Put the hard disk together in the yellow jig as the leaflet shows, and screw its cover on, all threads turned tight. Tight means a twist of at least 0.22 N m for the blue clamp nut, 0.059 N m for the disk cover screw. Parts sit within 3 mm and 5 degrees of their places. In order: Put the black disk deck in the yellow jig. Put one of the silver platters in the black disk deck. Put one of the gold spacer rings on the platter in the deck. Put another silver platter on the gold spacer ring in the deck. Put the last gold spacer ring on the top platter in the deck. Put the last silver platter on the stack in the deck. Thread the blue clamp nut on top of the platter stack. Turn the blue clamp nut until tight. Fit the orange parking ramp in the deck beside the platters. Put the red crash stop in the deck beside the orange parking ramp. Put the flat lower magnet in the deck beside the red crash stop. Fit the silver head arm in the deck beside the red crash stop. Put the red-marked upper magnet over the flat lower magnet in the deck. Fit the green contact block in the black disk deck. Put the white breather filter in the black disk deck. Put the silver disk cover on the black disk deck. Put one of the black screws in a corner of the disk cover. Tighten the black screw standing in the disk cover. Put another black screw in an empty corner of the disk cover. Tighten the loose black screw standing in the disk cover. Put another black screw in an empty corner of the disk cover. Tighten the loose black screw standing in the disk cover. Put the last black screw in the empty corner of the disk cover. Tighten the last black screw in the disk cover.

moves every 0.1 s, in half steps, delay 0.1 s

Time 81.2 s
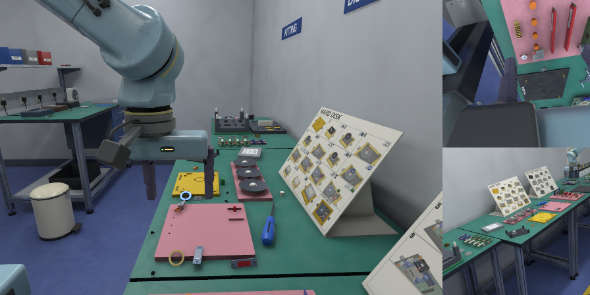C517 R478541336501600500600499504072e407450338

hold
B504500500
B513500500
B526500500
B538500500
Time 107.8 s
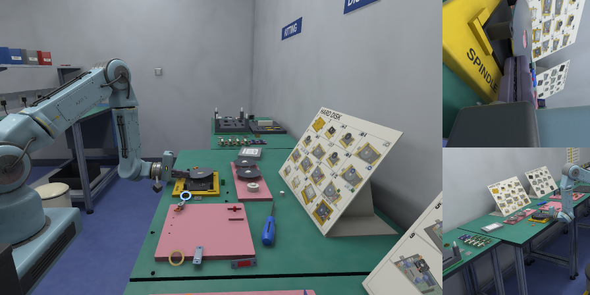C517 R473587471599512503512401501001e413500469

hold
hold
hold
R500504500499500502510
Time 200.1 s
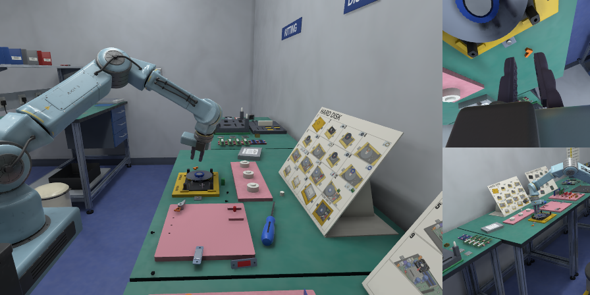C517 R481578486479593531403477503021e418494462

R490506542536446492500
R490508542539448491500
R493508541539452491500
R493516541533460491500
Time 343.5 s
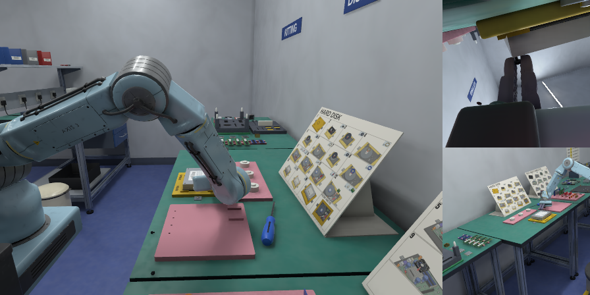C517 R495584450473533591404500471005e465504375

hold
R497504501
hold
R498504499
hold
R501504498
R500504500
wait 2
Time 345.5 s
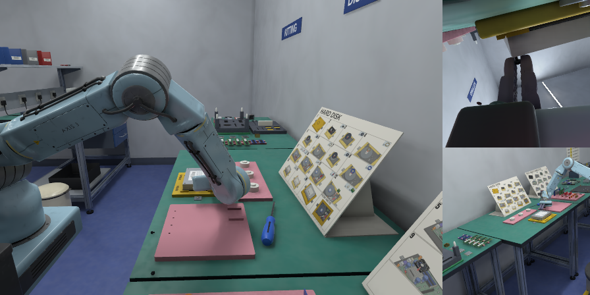C517 R494584450473533590404500472005e465504375

R504502502
hold
R501504498
R502502496
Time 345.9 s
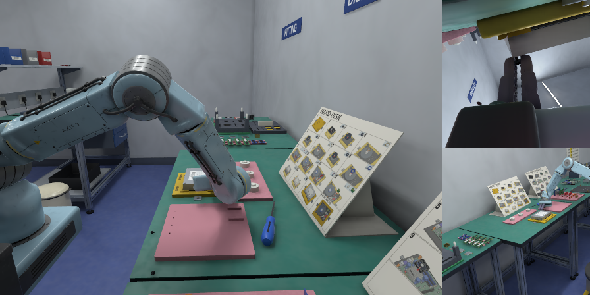C517 R495584450473533590404500471005e465504376

R501502494
R498502495
R497502497
R496504498
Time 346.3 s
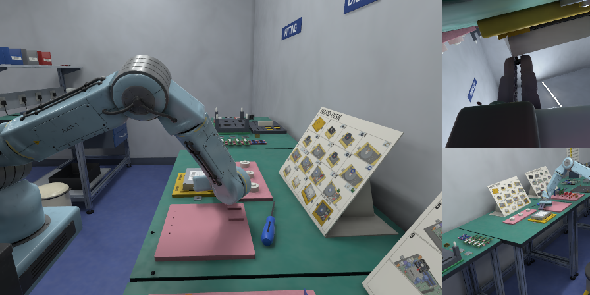C517 R495584450473533590404500471005e465504375

R496502500
R497502503
R496502505
R498502505
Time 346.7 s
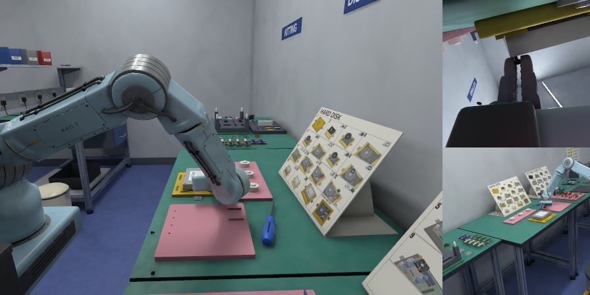C517 R494584449473533590404500472005e465503375

R499502506
R501502507
R503502503
R504502502
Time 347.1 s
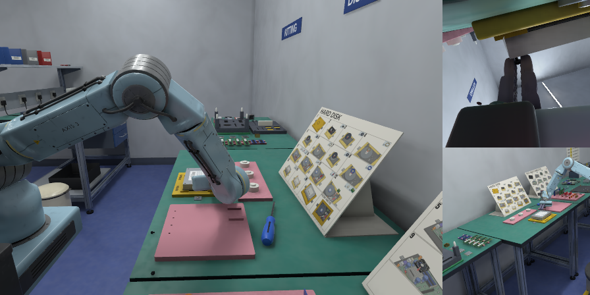C517 R494584450473533590404500471005e465503376

R502502501
R500502500
R500504500
hold
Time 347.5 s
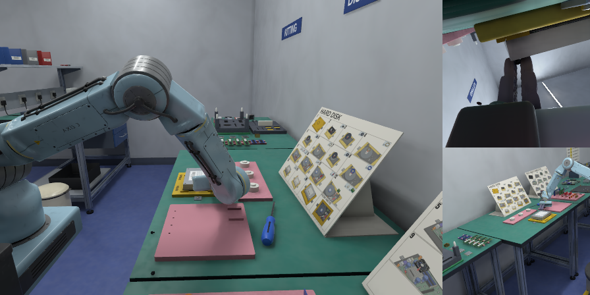C517 R494585451473533590404500471005e465504376

R500504500
R500504500
R500506500
R500504500
hold
hold
R500502500
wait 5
R498502499
hold
R499502502
R501502503
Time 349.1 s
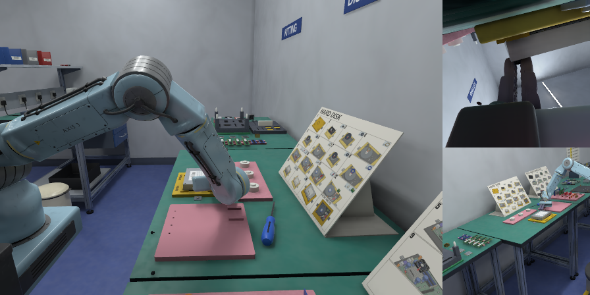C517 R494585451473533590404500471005e465504376

hold
R502502501
R503502499
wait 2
R502502496
hold
R500502496
hold
R497502497
R496502498
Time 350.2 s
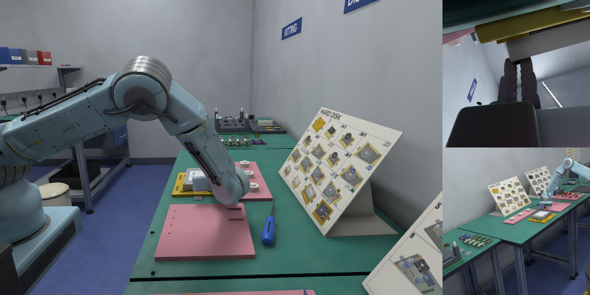C517 R494585451473533590404500471005e465504376

R496502500
R497504501
R498502504
hold
R499502506
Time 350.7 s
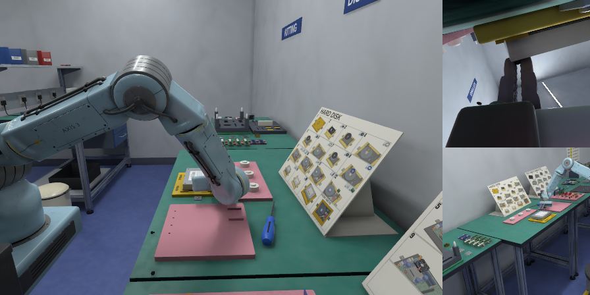C517 R494585451473533590404500472005e465504376

R501502507
R503502508
hold
R502502505
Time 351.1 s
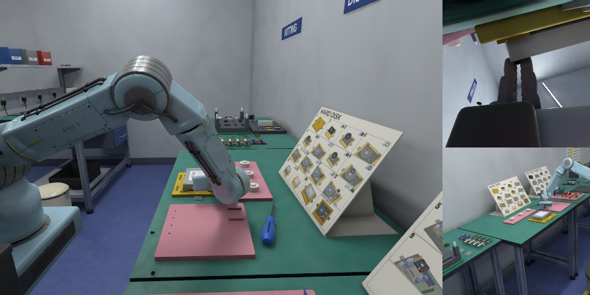C517 R494585451473533590404500471005e466504376

R503502503
R501502503500498500500
R500502500
R498502499498498499500
R496502498498498499500
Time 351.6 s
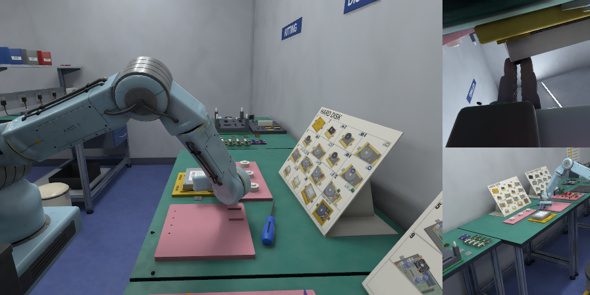C517 R494585451472533590405500470005e466504377

R496502498
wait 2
R500502500500500500500
hold
R501502498
R502502496
R502502495
R502502495
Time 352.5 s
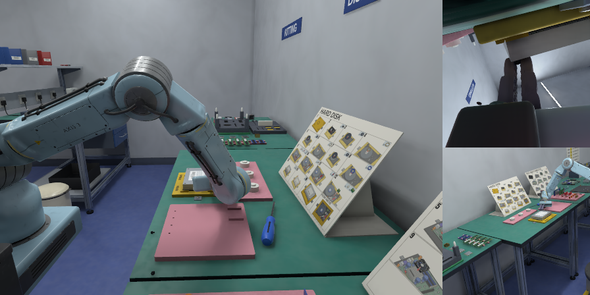C517 R494585451471533590405500470005e466504377

R501502492
R502502490
R500500500500500500500
hold
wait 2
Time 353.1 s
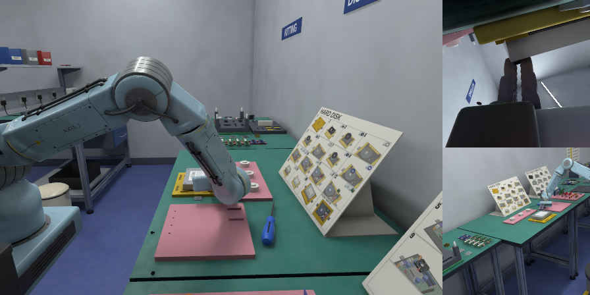C517 R494585451471533590405499470005e466504376

hold
R503500499500500500510
hold
R503500499
R502500501
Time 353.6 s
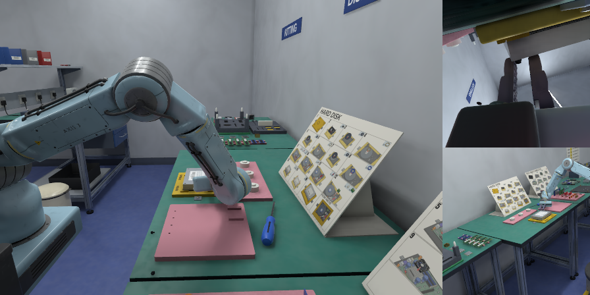C517 R494585450471533590405499470016e466505376

hold
R500498500
R500494500
R500490500496496498500
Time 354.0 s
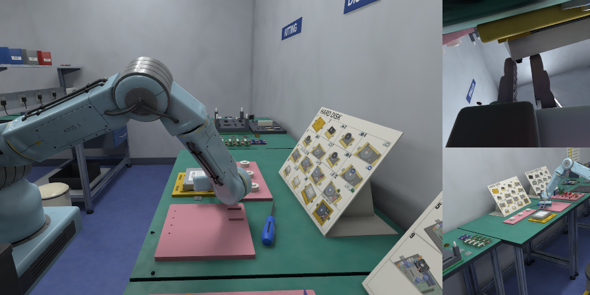C517 R494585450471533590405499470016e466505376

R503490497485478493500
R508492493473458488500
R504500495463440479500
R498504499460428471500
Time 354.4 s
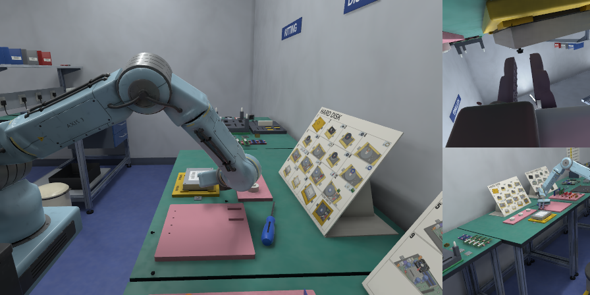C517 R495583449456547577413500450016e465502382

R497506503462422463500
R497506503463418455500
R495506502470414449500
R495504502479412445500
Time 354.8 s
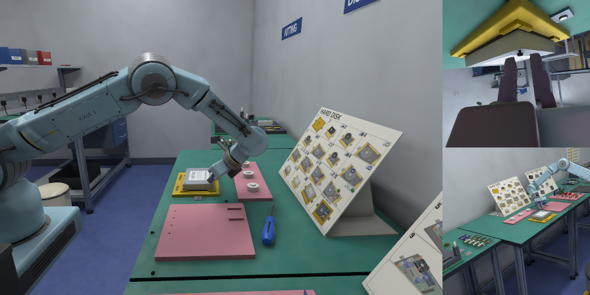C517 R495583450443577528456500410016e463500401

R496504498488412440500
R495504498496412439500e451434526
R496504498507416444500e457436494
R498502499516418446500
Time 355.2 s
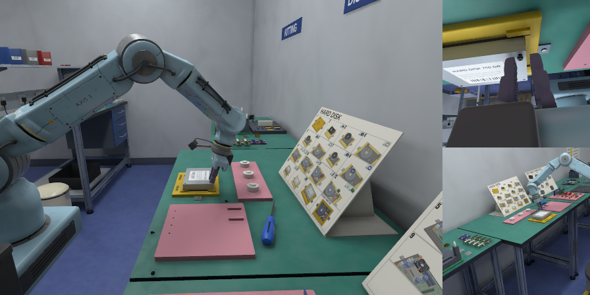C517 R494584450476597495521500402016e454489412

R496500500518416460500
R493498501511404481500e494482464
R497500497504398495500
R498500495500396500500
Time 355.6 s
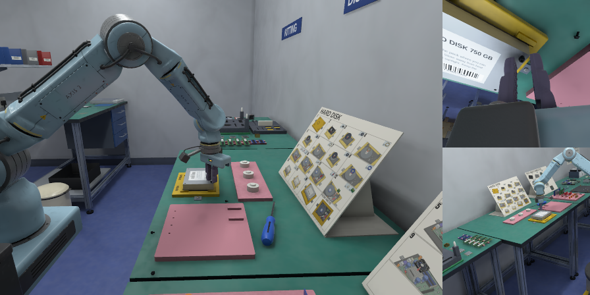C517 R493584449500600499578499438016e449480407

R496500494500396500500
R499500493500396500500
R501500492500396500500
R502498496502396501500e516516465
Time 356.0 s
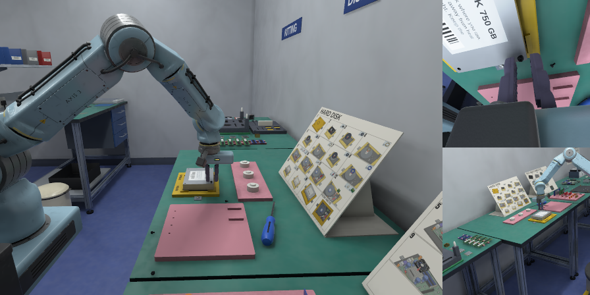C517 R493584448500600498599500511016e452482400

R502498496502396501500
R503500493500396500500
R504500495500404500500
R503500497500416500500e514516478
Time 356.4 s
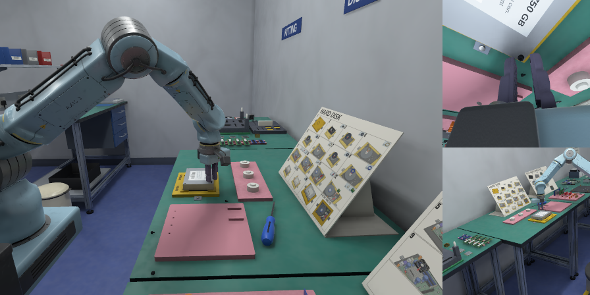C517 R493584447500600499563501578016e454485394

R503500497500436500500
R503500499500458500500
R502500501500476500500
hold
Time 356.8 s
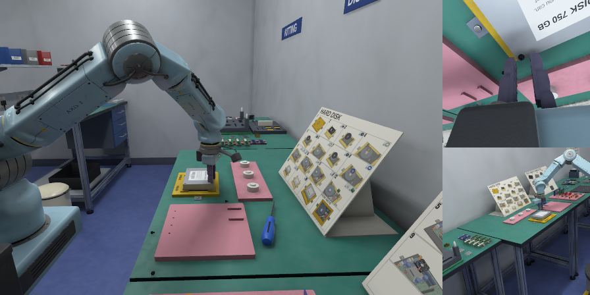C517 R494584447500600499525501597016e457487390

hold
hold
R498502499500504500500
R497504501500508500500
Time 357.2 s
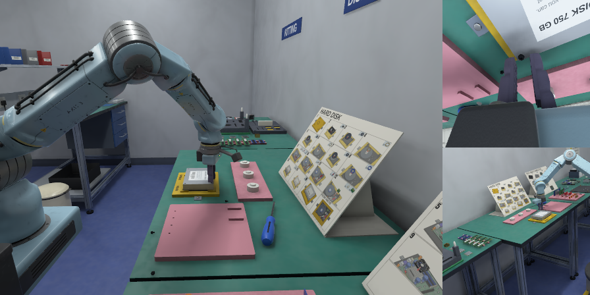C517 R494584447500600499523501597016e457488390

R497506501500510500500
R498508499500510500500
R500506500
R500506500500504500500
